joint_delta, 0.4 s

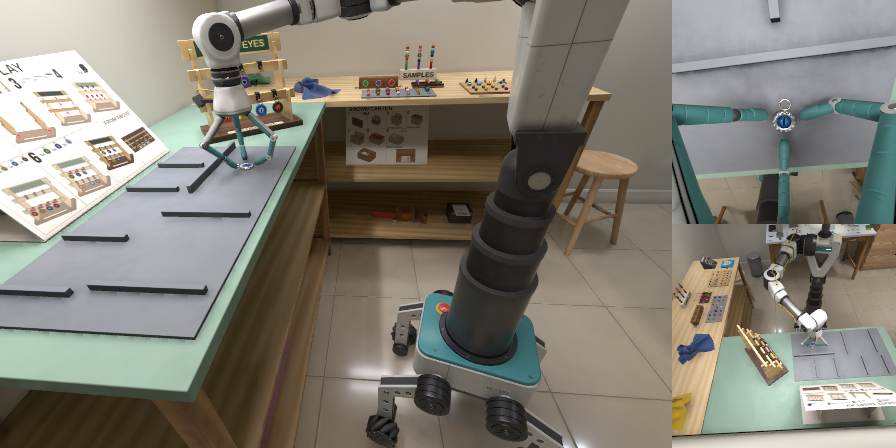R joints 92 14 -100 66 -87 79 -17, 617 30 815, 0 1 -100, -36 -93 -1, 46, tips 0 -30 167, 25 15 167, -26 15 167. Torso joints 302. Base. Camera 145 608 1143, 31 -75 -58, -93 -35 -5

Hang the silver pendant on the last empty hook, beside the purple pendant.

R491498497494496493501500t500500500i500500500m500500500 B500500500
